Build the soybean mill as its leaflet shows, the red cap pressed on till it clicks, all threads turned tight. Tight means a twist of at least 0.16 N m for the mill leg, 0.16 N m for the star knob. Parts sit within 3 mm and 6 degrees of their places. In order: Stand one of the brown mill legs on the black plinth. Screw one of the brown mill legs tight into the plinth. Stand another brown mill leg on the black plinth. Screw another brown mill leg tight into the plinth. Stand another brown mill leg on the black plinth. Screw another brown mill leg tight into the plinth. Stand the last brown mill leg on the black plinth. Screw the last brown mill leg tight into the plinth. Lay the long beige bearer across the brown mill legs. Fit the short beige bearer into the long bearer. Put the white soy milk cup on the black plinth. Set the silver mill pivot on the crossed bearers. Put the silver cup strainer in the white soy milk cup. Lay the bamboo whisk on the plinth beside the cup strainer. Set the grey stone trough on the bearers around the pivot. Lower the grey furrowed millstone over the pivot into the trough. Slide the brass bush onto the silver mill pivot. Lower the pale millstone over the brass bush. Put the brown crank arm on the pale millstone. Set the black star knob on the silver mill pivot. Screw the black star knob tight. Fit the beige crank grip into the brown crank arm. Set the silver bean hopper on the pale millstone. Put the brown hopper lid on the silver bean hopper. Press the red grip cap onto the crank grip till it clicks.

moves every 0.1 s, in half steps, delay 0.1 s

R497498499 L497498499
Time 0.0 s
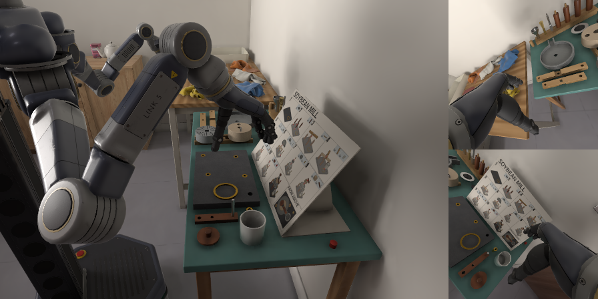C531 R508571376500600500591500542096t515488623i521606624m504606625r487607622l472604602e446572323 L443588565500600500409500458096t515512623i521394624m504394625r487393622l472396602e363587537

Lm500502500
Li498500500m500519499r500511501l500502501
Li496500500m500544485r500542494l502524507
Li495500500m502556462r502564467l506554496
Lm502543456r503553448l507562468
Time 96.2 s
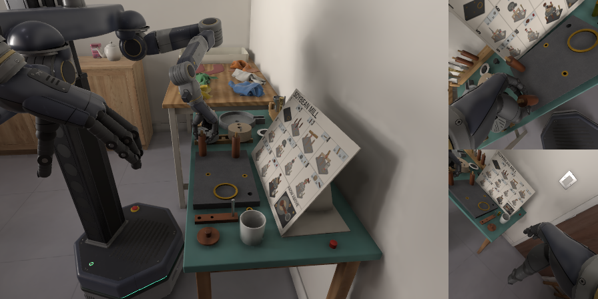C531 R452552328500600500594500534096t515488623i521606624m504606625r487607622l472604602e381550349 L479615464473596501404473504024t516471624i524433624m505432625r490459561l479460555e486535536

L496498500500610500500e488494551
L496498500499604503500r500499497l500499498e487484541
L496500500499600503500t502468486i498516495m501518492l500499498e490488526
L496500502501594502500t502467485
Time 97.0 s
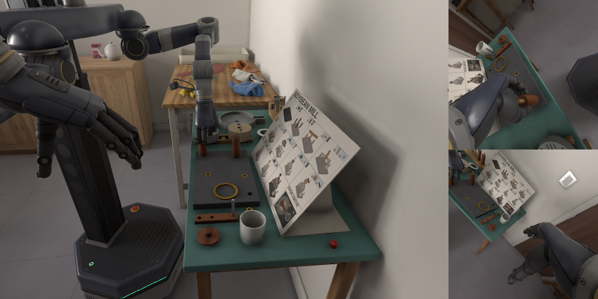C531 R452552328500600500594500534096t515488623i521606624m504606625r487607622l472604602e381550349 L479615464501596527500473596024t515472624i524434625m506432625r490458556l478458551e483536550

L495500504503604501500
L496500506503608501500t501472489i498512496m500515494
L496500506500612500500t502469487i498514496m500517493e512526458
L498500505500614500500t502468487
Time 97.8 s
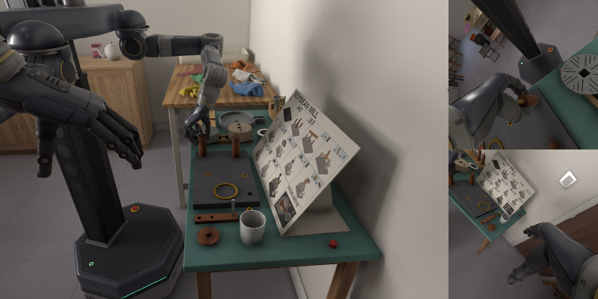C531 R452552328500600500594500534096t515488623i521606624m504606625r487607622l472604602e381550349 L479616464527596500596473502024t515472624i524434625m506432625r490457556l478458551e487548536

L502498504501614497500e502482451
L501498502499598498500
L498498501499556498500
hold
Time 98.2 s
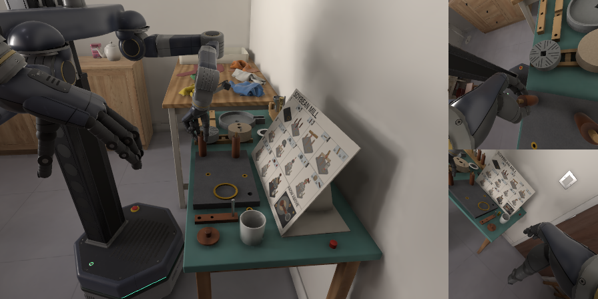C531 R452552328500600500594500534096t515488623i521606624m504606625r487607622l472604602e381550349 L479616464517596480564474428023t515472624i524434624m504433625r490457556l478458551e488546527

hold
L499498503500500500500
hold
hold
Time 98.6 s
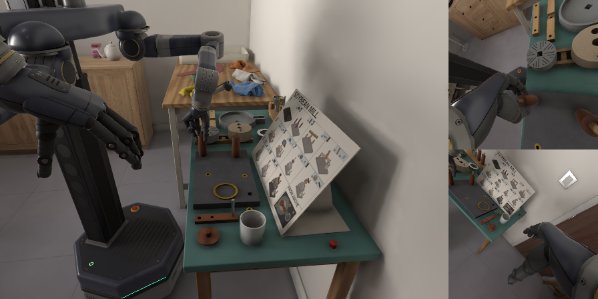C531 R452552328500600500594500534096t515488623i521606624m504606625r487607622l472604602e381550349 L479616464515597480562475425023t514471624i524434624m504433625r490457556l478458551e488546526

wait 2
L496498502497498497500t501481494i498508498m501510497
L496498500496492495500t500499500i500501500m500501500
L496498500498472495500t500501500i500499500m500498500
L497500499498450496500t500502500i500498500m499497500
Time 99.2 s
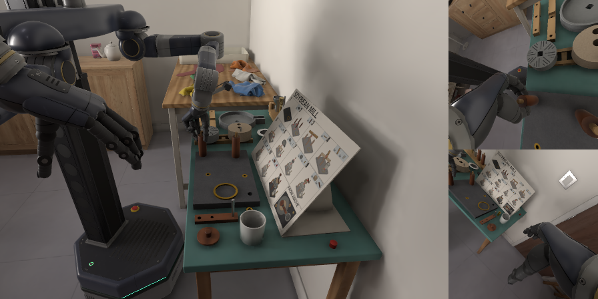C531 R452552328500600500594500534096t515488623i521606624m504606625r487607622l472604602e381550349 L479616464517597480563474427025t514472624i524433625m505432625r490457556l478458551e488546526

L497500497497420499500t500502500i500497500m500496500e499512527
L497500497497396499500e497510538
L500498500499388498500t500501500m500501500e496504545
L500498500500386500500
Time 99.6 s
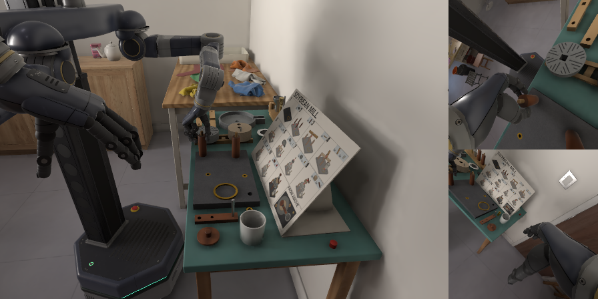C531 R452552328500600500594500534096t515488623i521606624m504606625r487607622l472604602e381550349 L479616464526596492592472473031t514475624i524430625m504429625r490457556l478458551e487548532

L500500500500384500500t500502500r500500501l500500501e491504554
L499500498500384500500t501502500i500501500m501500500r500500503l500501503e489492555
L502498499499386498500l500502504
L502498499499386498500i499500500r500503504l500500503e490478546
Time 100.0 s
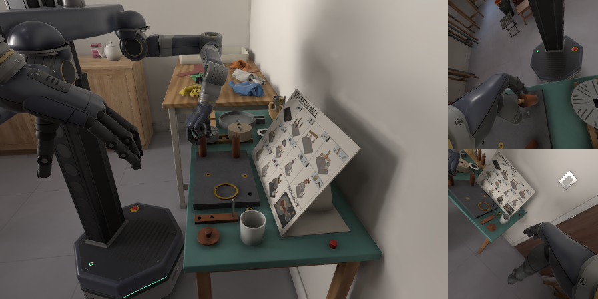C531 R452552328500600500594500534096t515488623i521606624m504606625r487607622l472604602e381550349 L479616464523596516580472554031t514477624i524430625m504431625r490458557l478458552e485548543

L501500502498392501500m501499500r500502505l501501504e489466535
L503498501498398501500l501501503
L503498501500402500500r500500503
L501500502500404500500
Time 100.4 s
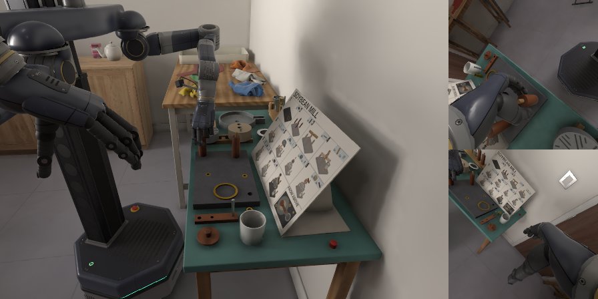C531 R452552328500600500594500534096t515488623i521606624m504606625r487607622l472604602e381550349 L479616464504596528515472595033t515477624i523430625m506430625r490460562l478460557e483541550

L499500503499406498500
L500500504499406498500
L502498504498404501500
L502498504498398501500
